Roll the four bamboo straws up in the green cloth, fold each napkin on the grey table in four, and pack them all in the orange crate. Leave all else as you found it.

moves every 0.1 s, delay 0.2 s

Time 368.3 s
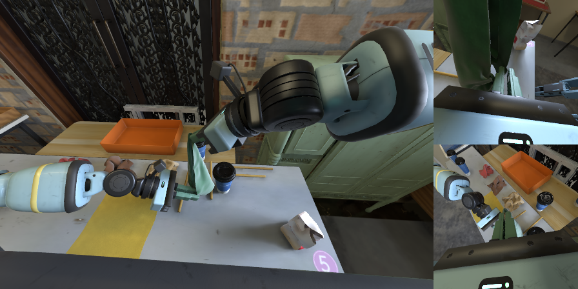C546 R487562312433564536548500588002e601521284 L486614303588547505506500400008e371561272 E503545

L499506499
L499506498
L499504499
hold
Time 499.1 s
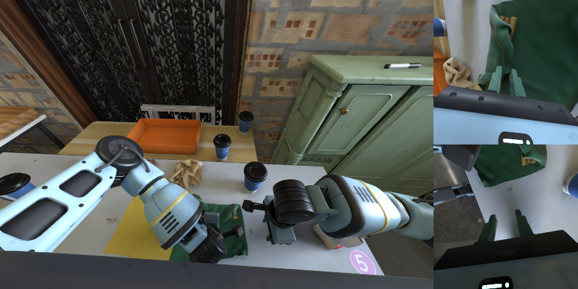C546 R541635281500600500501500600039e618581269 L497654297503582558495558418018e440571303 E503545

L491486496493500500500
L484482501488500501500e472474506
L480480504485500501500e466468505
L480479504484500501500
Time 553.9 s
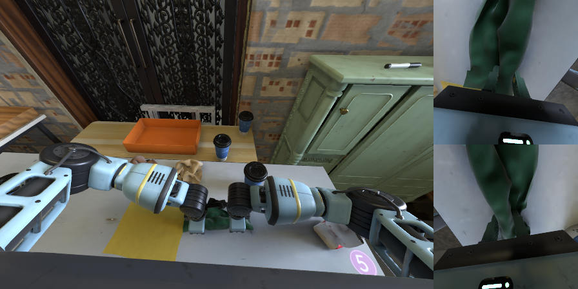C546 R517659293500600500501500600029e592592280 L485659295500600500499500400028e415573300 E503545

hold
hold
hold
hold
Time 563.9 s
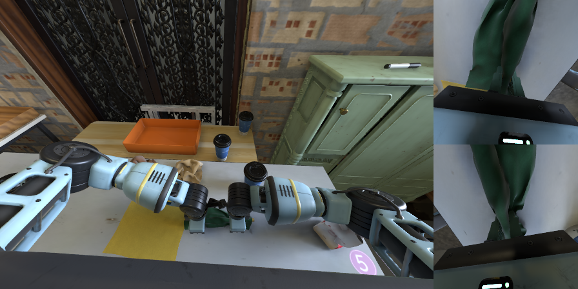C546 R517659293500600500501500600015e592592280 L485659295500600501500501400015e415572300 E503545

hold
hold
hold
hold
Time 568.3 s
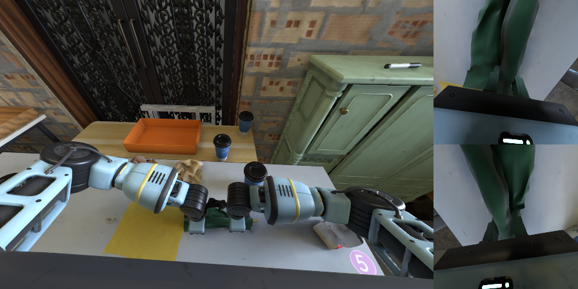C546 R517659293500600500501500600027e592592280 L485659295500600500499500400026e415572300 E503545

hold
hold
hold
hold
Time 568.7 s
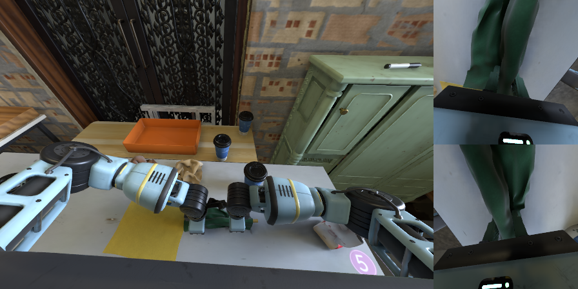C546 R517659293500600500501500600027e592592280 L485659295500600500499500400026e415572300 E503545

hold
hold
hold
hold
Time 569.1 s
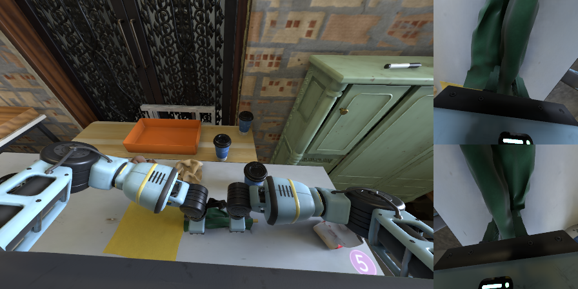C546 R517659293500600500501500600027e592592280 L485659295500600500499500400026e415572300 E503545

hold
hold
R500500500500500500493 L500500500500500500493
hold
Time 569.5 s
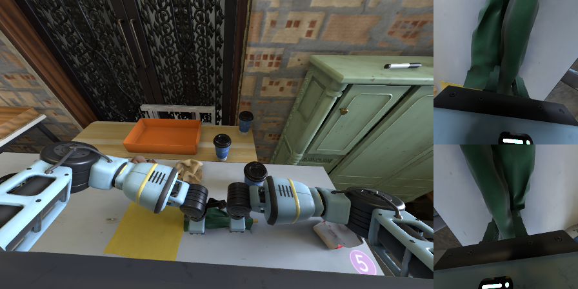C546 R517659293500600500501500600027e592592280 L485659295500600500499500400026e415572300 E503545

hold
hold
R501500500500500500495 L500501500500500500495
hold
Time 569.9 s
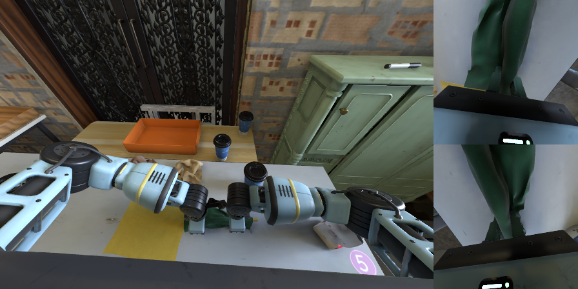C546 R517659293500600500501500600020e592592280 L485659295500600500499500400019e415572300 E503545

L500500500
hold
R500498500 L500498500
R501492500 L500493499
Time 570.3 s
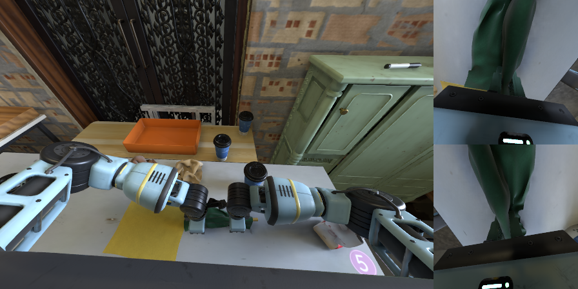C546 R517659293500600500501500600016e592592280 L485659295500600500499500400016e415572300 E503545

R501488500500500500503 L501488499
R501487499 L501487499
R502486497500500500496 L502486497
R504484494 L505484494
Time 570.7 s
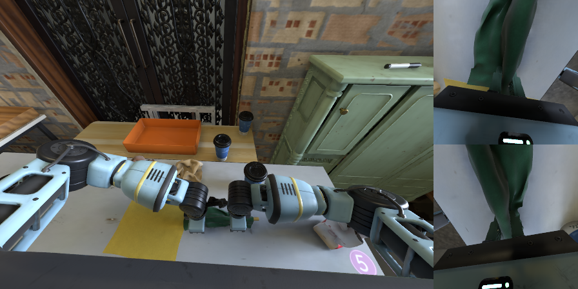C546 R517655293500600500501500600019e593591280 L486655295500600500499500400016e415571300 E503545

R506483492 L506483492
R507483492 L507483491
R506483492 L507483491
R506483491 L507483490
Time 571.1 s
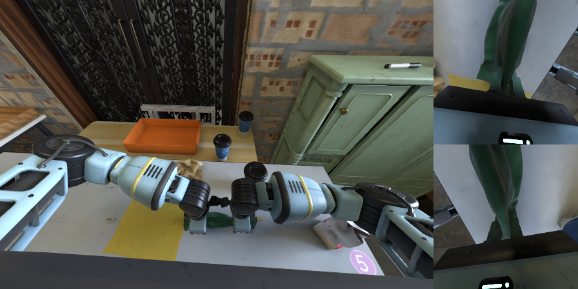C546 R519649290500600500501500600015e595589281 L487648292500600500499500400016e415568301 E503545

R507485490500500500503 L507486490
R507490490 L508490490
R507494489e508495498 L508494489
R507496489500500500497e508496498 L507496488
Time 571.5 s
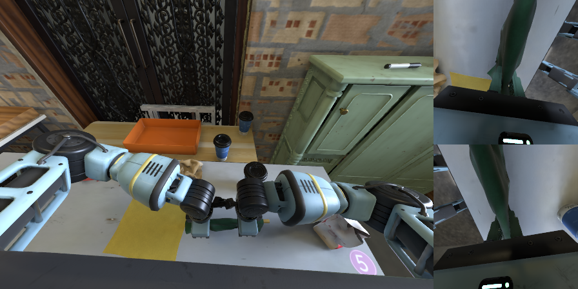C546 R522642286500600500501500600019e599586280 L491642288500600500499500400015e417565302 E503545

R506497491 L506497490
R503499495 Le506497502
R501499499
hold
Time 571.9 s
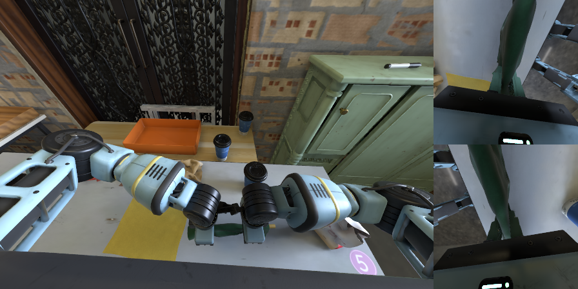C546 R525640282500600500501500600016e602585279 L493640283500600500499500400016e421565303 E503545

hold
hold
hold
R500501501 L500501500
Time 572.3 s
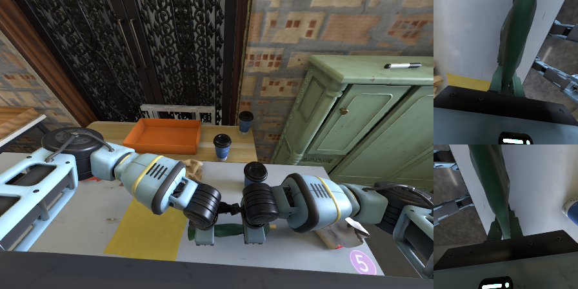C546 R525640282500600500501500600016e602585279 L493640284500600500499500400016e422564303 E503545

R500505504 L500505504
R500509508 L500509508
R500511510 L500511509
R500511510 L500511509
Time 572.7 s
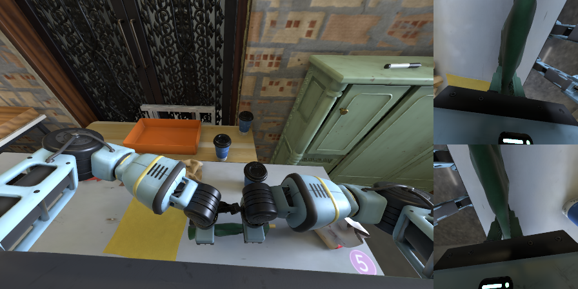C546 R525642283500600500501500600016e602585279 L493642285500600500499500400016e422565303 E503545

R500511510 L500511510
R500510511 L500510511
R500510511 L500510511
R500510511 L500510510
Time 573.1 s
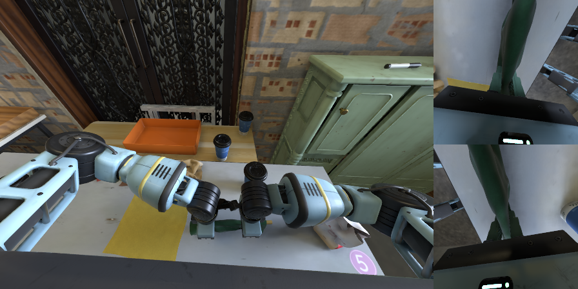C546 R525646287500600500501500600016e602586279 L493646288500600500499500400016e421567303 E503545

R500510511 L500510510
R501509510 L500510510
R501509509 L500509509
R500508509 L500508508
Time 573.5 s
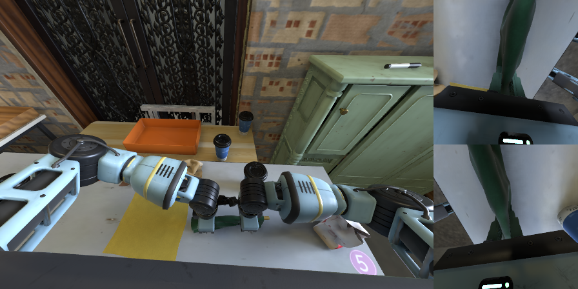C546 R525651292500600500501500600016e601587279 L493651294500600500499500400016e421569302 E503545

R500507508 L500507508
R500507508 L500507507
R500507508 L500507507
R500506507 L500507507
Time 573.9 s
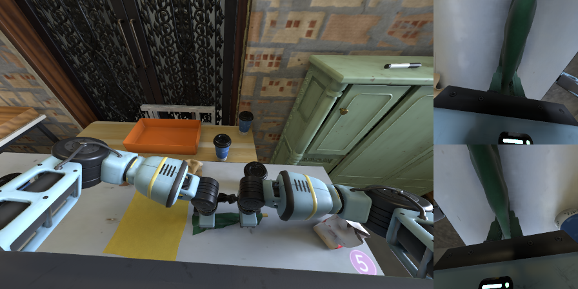C546 R525654295500600500501500600016e600588279 L493654297500600500499500400016e422570302 E503545

R500504504 L500504505
hold
hold
hold
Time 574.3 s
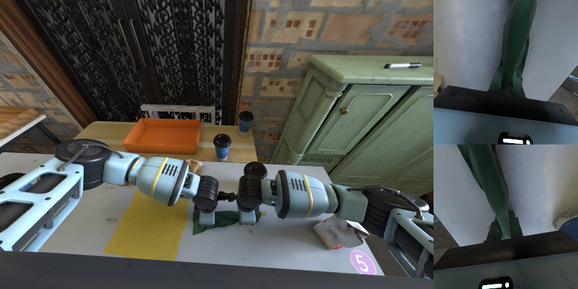C546 R525656298500600500501500600016e599589279 L493656300500600500499500400016e422572302 E503545

hold
R500501501 L500501500
R500502501 L500502500
R500503501 L500503500
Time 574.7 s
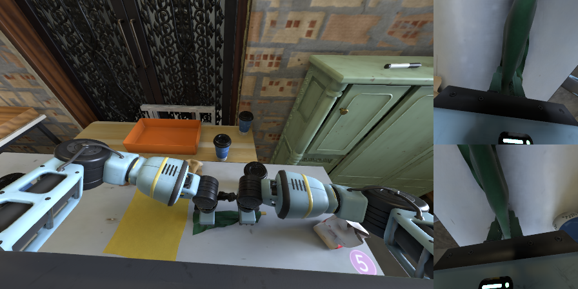C546 R525656298500600500501500600016e599589279 L493656300500600500499500400016e422572302 E503545

R500503500500500500509 L500503500500501500508
R500501498 L500501497
R500499495500500500514 L500500495500500500512
R500499494 L500499494
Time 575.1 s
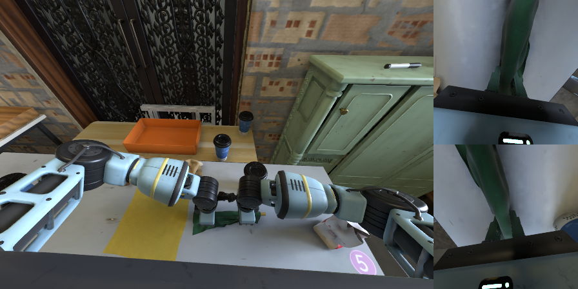C546 R525657298500600500501500600020e599589279 L493657300500600500499500400021e422572302 E503545

R500499493500500500509 L500498494500500500509
R500498494 L500498494
R501498494500500500508 L500498494500500500508
R500497494 L500497494
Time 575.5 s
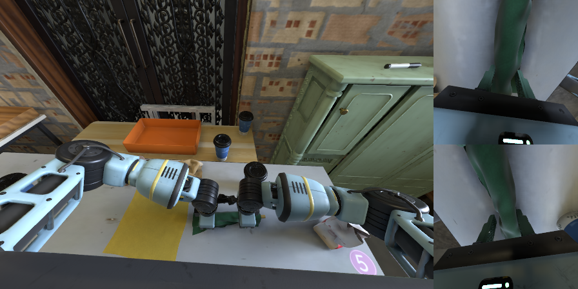C546 R525657296500600500501500600043e599589278 L493657297500600500499500400042e422573301 E503545

R500496493500500500508 L500495493500500500508
R500495494 L500494493e501495502
R500494494500500500508 L500495494500500500508
R500494494 L500495494
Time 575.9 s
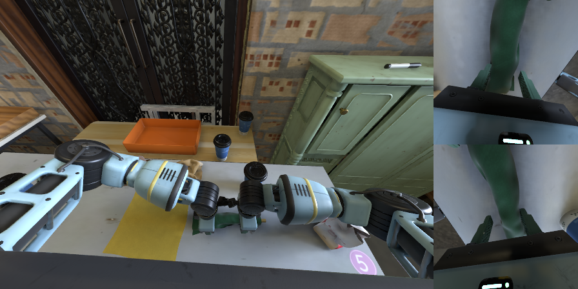C546 R525655293500600500501500600059e600589277 L493655294500600500499500400058e422572301 E503545

R499493493 L500493494
R499487494 L500486494
R500479495e502489505 L500479495
R500475496 L500475496
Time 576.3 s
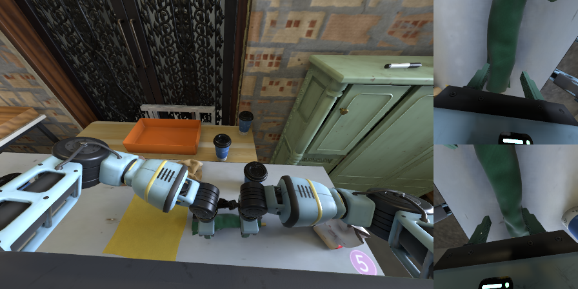C546 R525653290500600500501500600067e601589277 L493653292500600500499500400066e422570302 E503545

R500476496 L500477496
R500486497499500500500 L499486497
R500495499
L500500500
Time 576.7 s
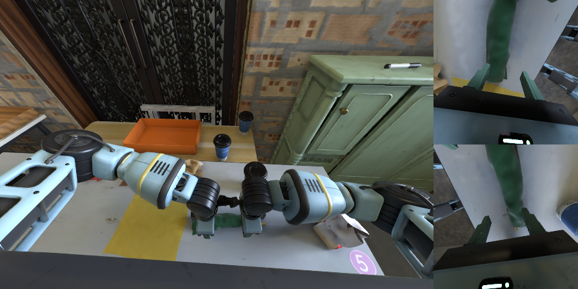C546 R525643289500600500501500600067e602585279 L493643290500600500499500400066e421566303 E503545

hold
hold
hold
hold
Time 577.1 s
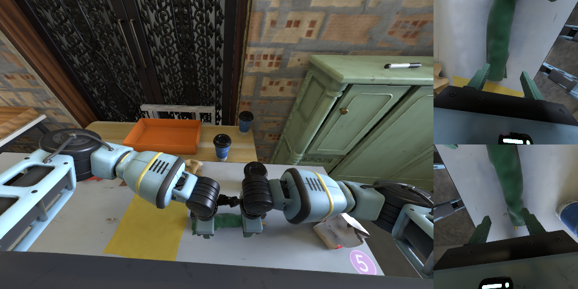C546 R525642288500600500501500600067e602584280 L493642290500600500499500400066e420565303 E503545

hold
hold
hold
hold
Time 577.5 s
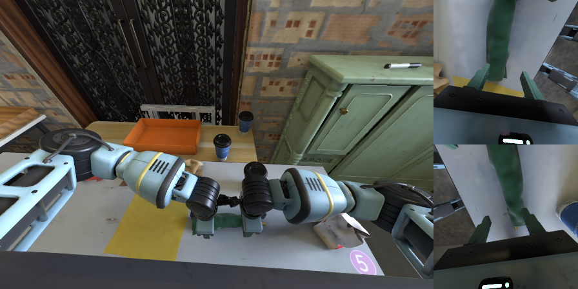C546 R525642288500600500501500600067e602584280 L493642290500600500499500400066e420565303 E503545

R521501504500500500476 L484493499500500500487
R541502507500500500460 L467486499500500500474
R550502508500500500460 L461483498
R547504507500500500460 L462484497500500500489e462482488
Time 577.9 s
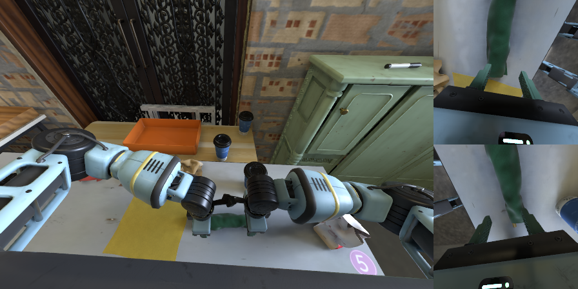C546 R528642289500600500501500600064e605583278 L491641289500600500499500400061e418564303 E503545

R536511506 L465488496
R524517503500500500479 L469492496500500501495
R519520501 L471494495
R517519501 L474495495
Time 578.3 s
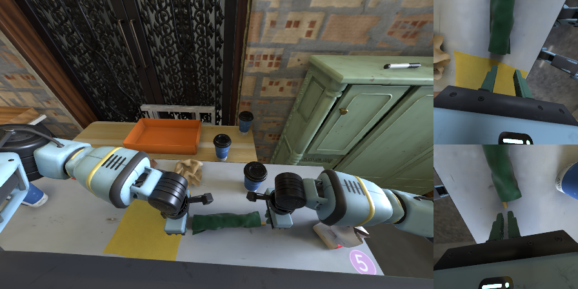C546 R547645292500600500501500600010e620579268 L474635289501600500499500400035e401557298 E503545

R510518501 L484497496
R502516500
R499515500
R498514500 L500500501
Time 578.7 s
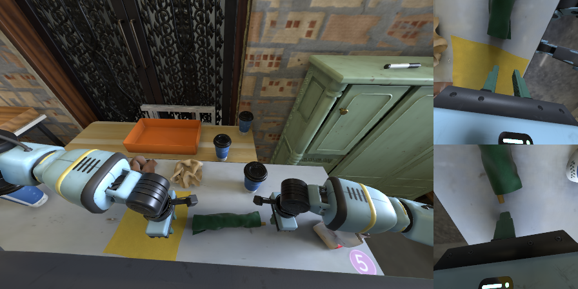C546 R554654292500600500501500600000e623580263 L464632287500600500499500400030e390555292 E503545

R496509500
R493503500
R491500500e494500507
R491500500
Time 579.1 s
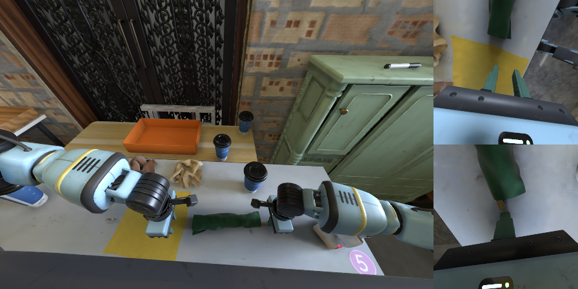C546 R552659292500600500501500600000e621583263 L464632287500600500499500400030e390555292 E503545

R492500500
R492499500
R491499501
R491500501
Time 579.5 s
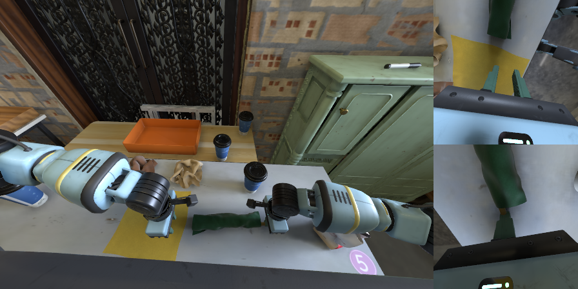C546 R549659292500600500501500600000e619584266 L464632287500600500499500400030e390555292 E503545

R492500500
R492500500
R492500500
R492500500
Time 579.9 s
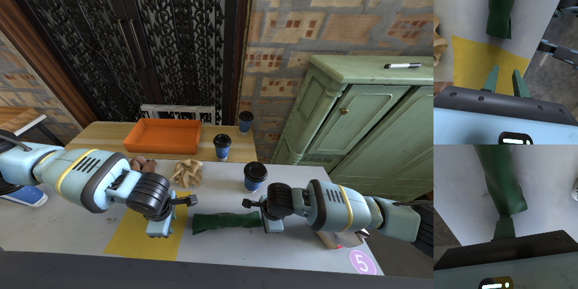C546 R545659292500600500501500600000e616585267 L464632287500600500499500400030e390555292 E503545

R495500500
R498500500
hold
hold
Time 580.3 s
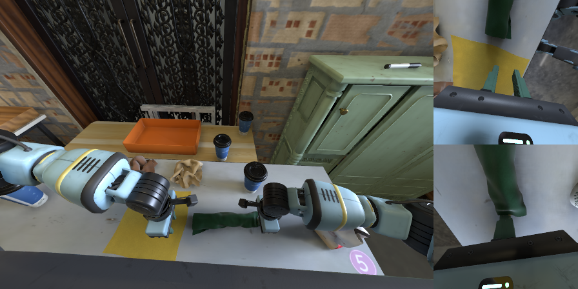C546 R543659292500600500501500600000e614586269 L464632287500600500499500400030e390555292 E503545

hold
hold
R508497500
R514492499500500500515
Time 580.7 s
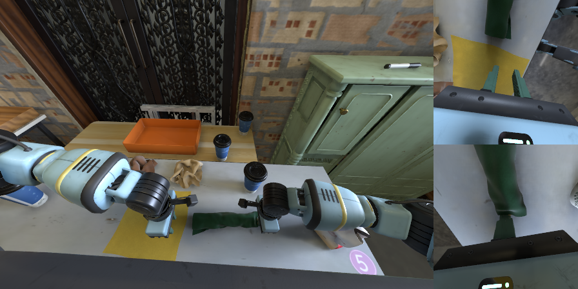C546 R542659292500600500501500600000e614586269 L464632287500600500499500400030e390555292 E503545

R510479498
R502467497500500500530
R497460497
R496462496
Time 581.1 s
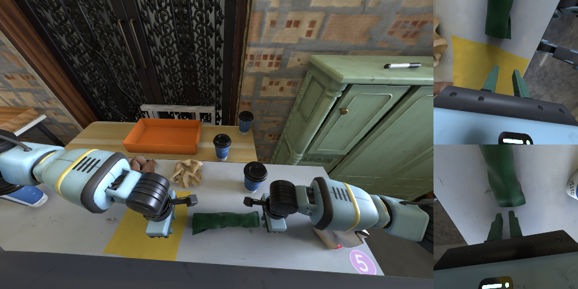C546 R546654292500600500501500600014e618583267 L464632287500600500499500400030e390555292 E503545

R498477497
R500493499
R500500500
hold
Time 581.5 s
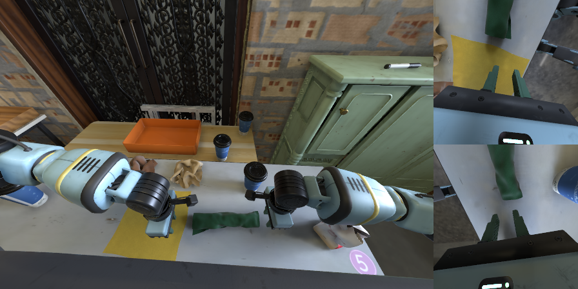C546 R545640290500600500501500600030e619578269 L464632287500600500499500400030e390555292 E503545

hold
hold
B500501500
B499504500
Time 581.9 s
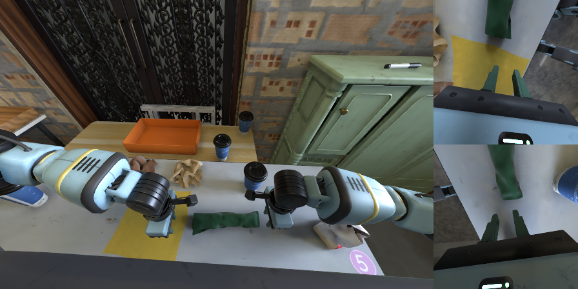C546 R545640290500600500501500600030e619578269 L464632287500600500499500400030e390555292 E503545

B498509500
B498514500
B497518500
B497522500
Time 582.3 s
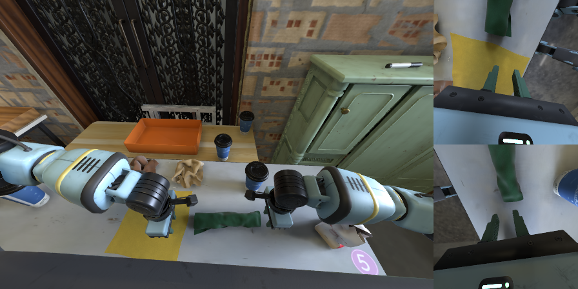C546 R545640291500600500501500600030e619578269 L464632287500600500499500400030e391555292 E503545

B496526500
B495529500
B495531500
B495534500
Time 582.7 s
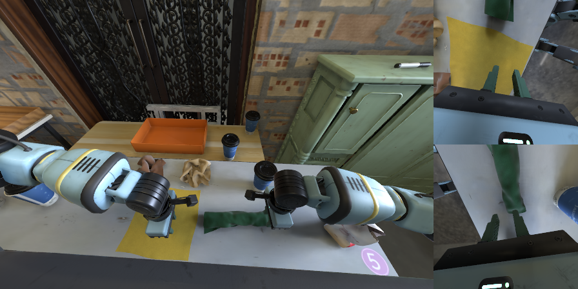C546 R545640291500600500501500600030e619578269 L464632287500600500499500400030e390555292 E503545

B495536500
B494537500
B494537500
B494537500
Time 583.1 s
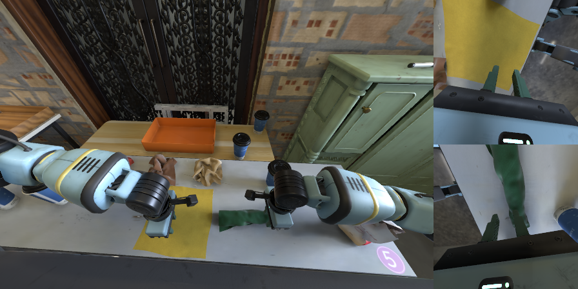C546 R545640290500600500501500600030e621578269 L464632287500600500499500400030e392555292 E503545

B494537500
B495536500
B495534500
B495531500
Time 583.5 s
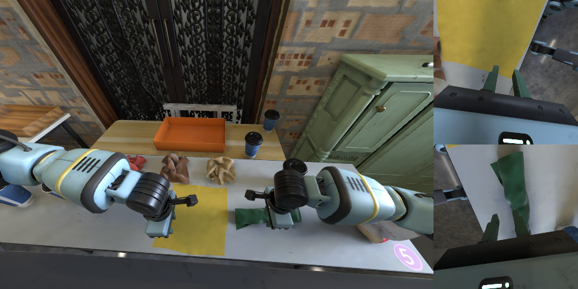C546 R545640291500600500501500600030e621578269 L464632287500600500499500400030e392555292 E503545

B495529500
B496525500
B497522500
B497518500
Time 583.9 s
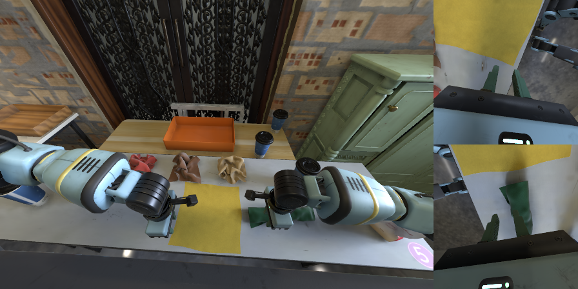C546 R545640291500600500501500600030e619578269 L464632287500600500499500400030e390555292 E503545

B498513500
B499509500
hold
hold
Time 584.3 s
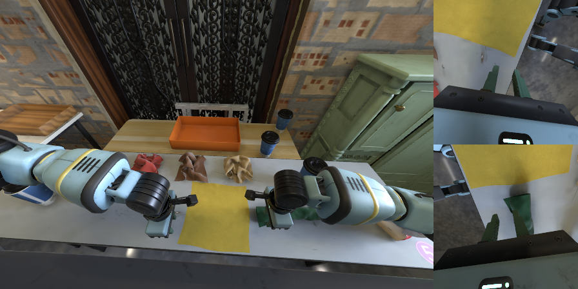C546 R545640291500600500501500600030e620578269 L464632287500600500499500400030e391555292 E503545

hold
hold
hold
hold
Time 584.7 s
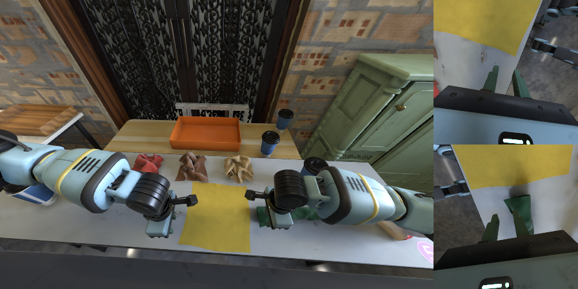C546 R545640291500600500501500600030e619578269 L464632287500600500499500400030e390555292 E503545

R485503487500502500500 L504507495500502500500
R471506475500504500496 L508514490500504500496
R465507469500505500500 L508518488500505500500
R467508470500505500500 L508519489500505499500
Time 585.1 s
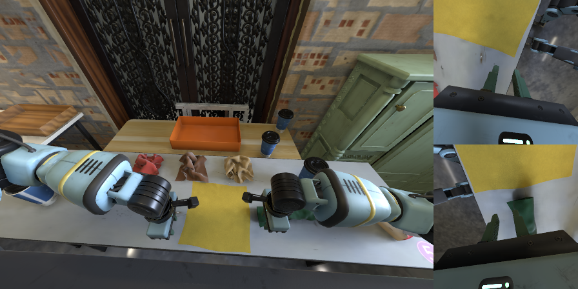C546 R541641287500600500503500600029e617579270 L465634285500600500497500400030e391556292 E503545

R474517473500503500500 L509527488
R483524479 L509532488
R492518488 L506522492
L502507498500500500500
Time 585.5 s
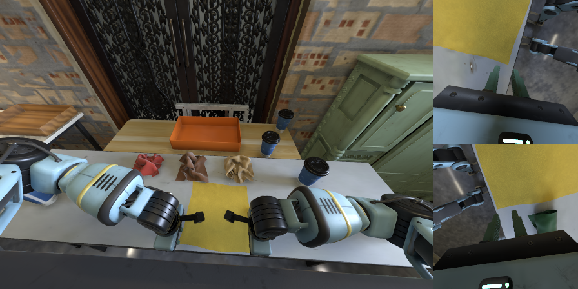C546 R528646275500600500509500600026e607589273 L469645280500600500491500400026e396563294 E503545

R499500500500500500500
hold
R500503500 L499503500
R499515499 L498516501
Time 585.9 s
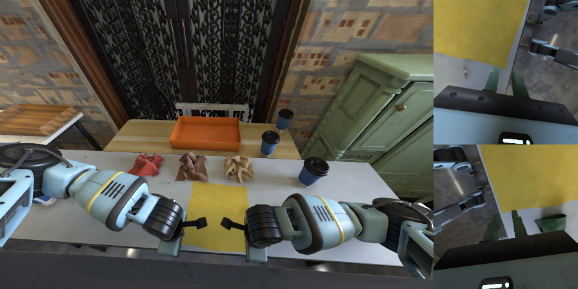C546 R527649273500600500509500600026e604592273 L470649279500600500491500400026e398568294 E503545

R498527498 L497528502e502512498
R498523498 L498525502
R499513499 L499514501
R500508500 L500508500
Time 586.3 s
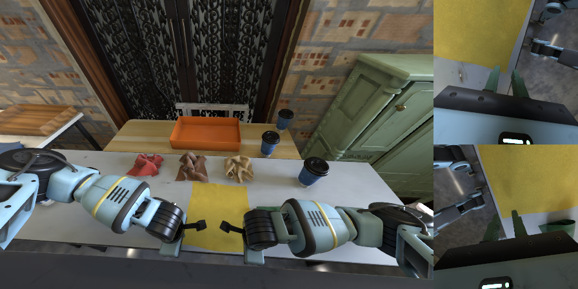C546 R526657272500600500509500600026e604595271 L469656280500600500491500400026e399571294 E503545

R501508500 L500507500
hold
L500504499
hold
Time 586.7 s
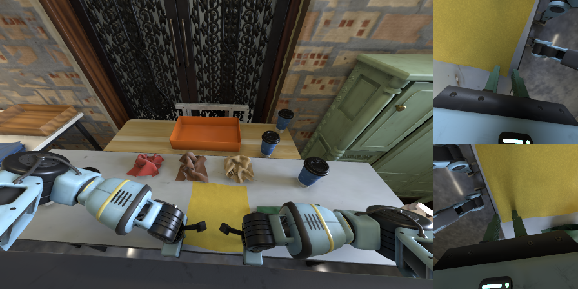C546 R526659273500600500509500600026e603596270 L469659280500600501491501400026e399573294 E503545

hold
R501503501500500500496 L500504500499500500496
R501503502500500500492 L500504501499500500492
R501503503 L500504502
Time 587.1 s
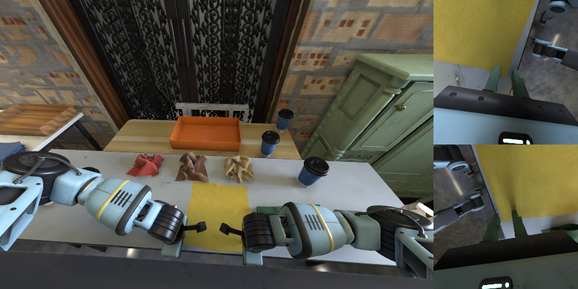C546 R526659273500600501509500600026e603596270 L469659280500600501491501400026e399573293 E503545

R501503502499501499495 L500504502499500500495
R501503503 L500504502
R501503502499500500496 L500504502499500500496
R501503503 L500504503
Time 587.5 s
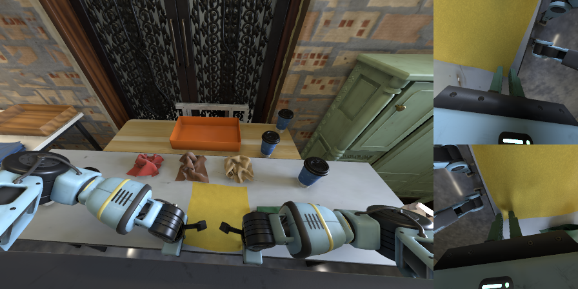C546 R526659274500600501509499600014e603596270 L469659281500600501491501400014e399573294 E503545

R501503502500500499497 L500504503499500500496
R501503503500500499500 L500504503
R501503502499500500497 L500504504500500500497
R501503503
